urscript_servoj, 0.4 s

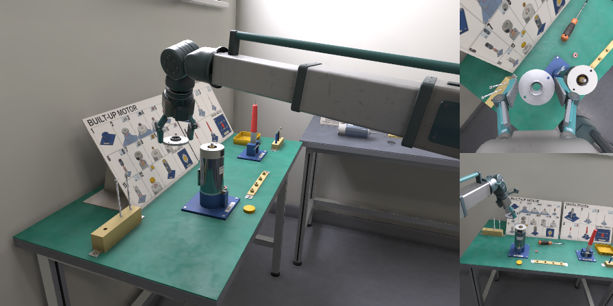R joints 12 96 162 162 -15 -75 -143, 880 -235 232, 29 -32 -90, -74 -67 0, 68. Torso joints 651. Base. Camera 452 498 500, 33 -88 -35, -93 -35 2
servoj([0.2098, 1.6691, 0.162, 0.162, -0.2629, -1.3089, -2.4972])
rq_move(75)
set_torso([0.651])
set_base([0.000, 0.000, 0.0000])

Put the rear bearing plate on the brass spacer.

servoj([0.3339, 1.6804, 0.137, 0.137, -0.1549, -1.2576, -2.7943])
rq_move(98)
set_base([0.000, 0.000, 0.0002])
